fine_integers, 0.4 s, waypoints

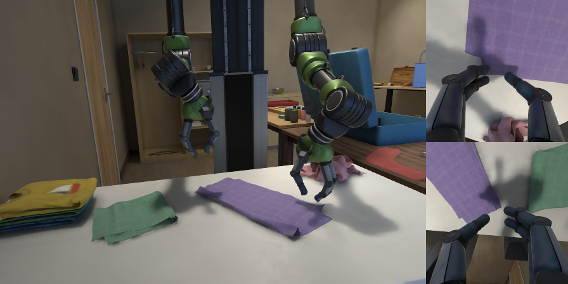R 389 -100 947, 0 0 -100, 50 -86 0, 24, tips 0 -21 145, 12 20 147, -12 20 147. L 447 201 844, 0 0 -100, -60 -80 0, 25, tips 0 22 146, 12 -20 146, -12 -20 146. Base. Camera 1127 37 1149, -96 -13 -24, -12 99 -4
38903,-9960,94704,30298,8191,49,2395,0,-2118,14523,1152,1992,14681,-1152,1981,14658,44733,20101,84430,29756,-9953,-1,2462,0,2157,14554,1152,-2014,14649,-1151,-2016,14635,0,0,0

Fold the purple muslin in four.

38875,-9976,94709,30298,8192,50,2434,0,-2211,14528,1152,2083,14674,-1152,2084,14653,44632,20126,83700,29716,-10089,-28,2443,0,2131,14547,1152,-2086,14667,-1151,-2028,14630,-4,4,-3
